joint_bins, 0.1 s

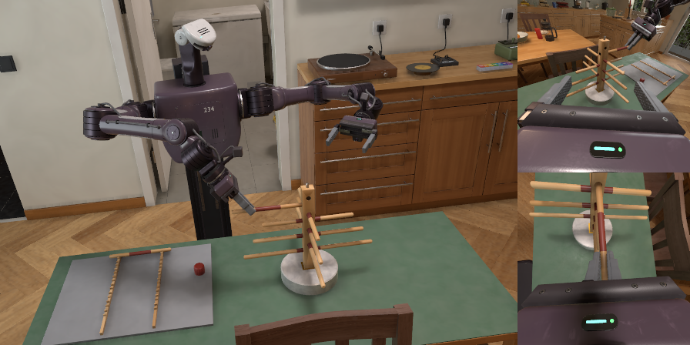R joints 111 17 -101 75 -50 24 -107, 612 82 1025, 22 58 -79, 97 -9 21, 10. L joints 109 120 -93 111 -41 49 -112, 430 428 1080, 70 -68 -23, -69 -72 0, 110. Torso joints 629. Base. Camera 1688 -64 1732, -87 14 -48, 20 98 -7

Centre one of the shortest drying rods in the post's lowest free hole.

128 125 128 125 128 128 129 0 128 128 128 128 128 128 128 255 128 128 128 128
